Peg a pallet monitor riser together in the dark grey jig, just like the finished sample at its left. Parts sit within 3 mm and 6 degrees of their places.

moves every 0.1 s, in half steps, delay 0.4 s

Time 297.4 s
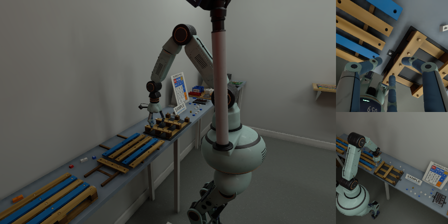C521 R477634535499600496553504585051t500467646i529517646m471517646e523498518

R446500413
R446500411
R444500411500500500500
R446502413
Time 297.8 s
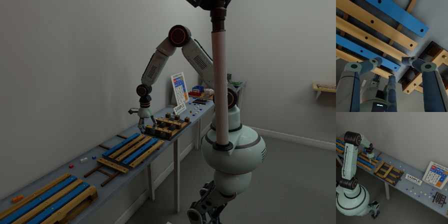C521 R465634516499600498552502585051t500467646i529517646m471517646e516500509

R444504413
R446510415500498502500
R448516413
R446522413500500500500
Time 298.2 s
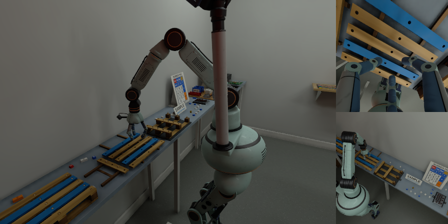C521 R452634496500600498553501585051t500467646i529517646m471517646e510504500

R448526417500500500500
R454528425
R461528437
R471522453
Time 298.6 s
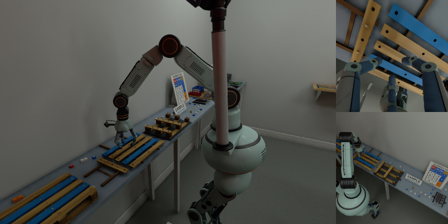C521 R440636477500600499552501585051t500467646i529517646m471517646e503511489

R481514470500498500500
R490506486
hold
hold
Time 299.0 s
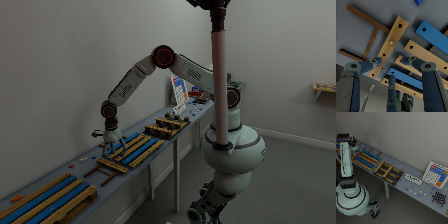C521 R431642462500600500552500585051t500467646i529517646m471517646e495522480

R500504502
R498520502
R498536500
R500540500
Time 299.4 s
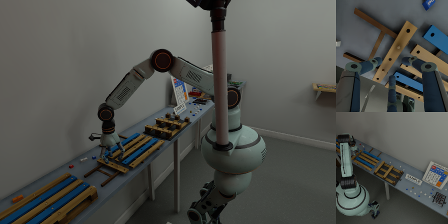C521 R429644459500600500551500586051t500467646i529517646m471517646e493525478

R500532502
R500518502
R500506500
hold
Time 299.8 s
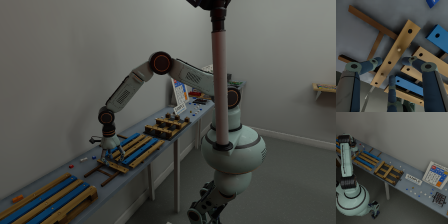C521 R429649459500600500551500586051t500467646i529517646m471517646e492528477

Rt500504500i495497500m504497500
Ri492495500
Rt500504500i496498500
Rt500504500i496498500m504498500
Rt500499500i501501500m504498500
